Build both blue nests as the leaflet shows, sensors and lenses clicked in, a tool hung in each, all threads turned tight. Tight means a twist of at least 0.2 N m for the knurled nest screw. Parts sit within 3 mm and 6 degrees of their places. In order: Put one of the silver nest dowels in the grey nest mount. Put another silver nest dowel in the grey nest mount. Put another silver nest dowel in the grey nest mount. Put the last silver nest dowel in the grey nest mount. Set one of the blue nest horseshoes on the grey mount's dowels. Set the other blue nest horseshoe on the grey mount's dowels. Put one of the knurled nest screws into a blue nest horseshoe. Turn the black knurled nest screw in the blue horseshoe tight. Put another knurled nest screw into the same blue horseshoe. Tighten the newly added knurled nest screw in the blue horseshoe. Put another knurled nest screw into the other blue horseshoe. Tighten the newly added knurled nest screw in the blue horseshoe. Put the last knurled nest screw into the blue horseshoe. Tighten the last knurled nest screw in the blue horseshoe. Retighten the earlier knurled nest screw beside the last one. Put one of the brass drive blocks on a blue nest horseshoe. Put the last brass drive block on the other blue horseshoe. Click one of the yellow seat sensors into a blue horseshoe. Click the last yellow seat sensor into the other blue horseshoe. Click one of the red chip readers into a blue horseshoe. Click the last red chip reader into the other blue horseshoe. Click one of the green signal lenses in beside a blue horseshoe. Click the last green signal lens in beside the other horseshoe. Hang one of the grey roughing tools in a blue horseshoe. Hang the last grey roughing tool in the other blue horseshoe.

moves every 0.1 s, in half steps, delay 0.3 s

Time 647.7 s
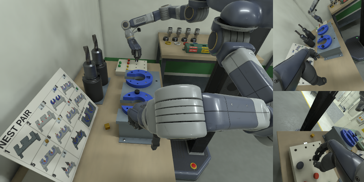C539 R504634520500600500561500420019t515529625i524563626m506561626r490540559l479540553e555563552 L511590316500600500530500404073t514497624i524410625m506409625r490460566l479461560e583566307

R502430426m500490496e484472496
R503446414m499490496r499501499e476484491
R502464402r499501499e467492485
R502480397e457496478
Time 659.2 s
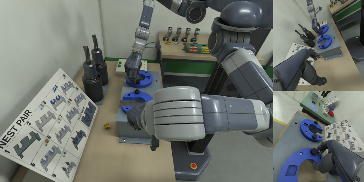C539 R501620426500600499462499408035t515523624i524575626m506570625r490540566l478539559e519527516 L510590316500600500530500404073t514497624i524410625m506409625r490460566l479461560e583566307

R512498439i500497500e476508444
R554500458i501503501e487502462
R565498502i501504501
R557496544t512506500i501504501
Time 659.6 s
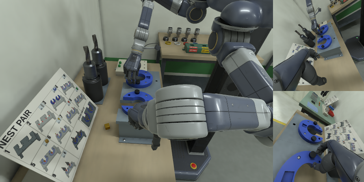C539 R500620418500600500462500408032t515523624i523567624m506571625r490540566l478539559e516529508 L511590316500600500530500404073t514497624i524410625m506409625r490460566l479461560e583566307

R503498561500500500500t506505500
R451500545t501501500
R431504505m499491498e496496487
R446504464i498495499m499490498
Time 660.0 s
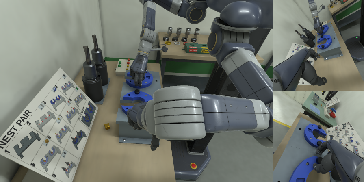C539 R510620421500600499462499407037t515522624i524571625m507576626r490540566l478539559e518528514 L511590316500600500530500404073t514497624i524410625m506409625r490460566l479461560e583566307

R502500446m500498500
R554496458
R569496500
R560496541t510506500m500501500e516498544
